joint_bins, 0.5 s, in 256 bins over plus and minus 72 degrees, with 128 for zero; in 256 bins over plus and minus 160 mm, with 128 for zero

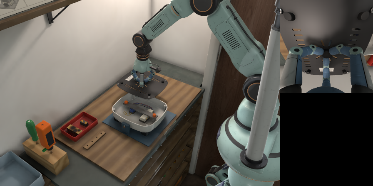R joints -2 32 98 -1 43 -57, 513 15 125, 1 -1 -100, 50 86 0, 18, tips 0 -17 131, 15 8 131, -15 9 132. Torso joints 299. Base. Camera -89 901 892, 45 -65 -61, -82 -57 0

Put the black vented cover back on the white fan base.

109 121 143 124 121 150 6 128 128 128 128 128 128 128 128 128 128 128 128 128
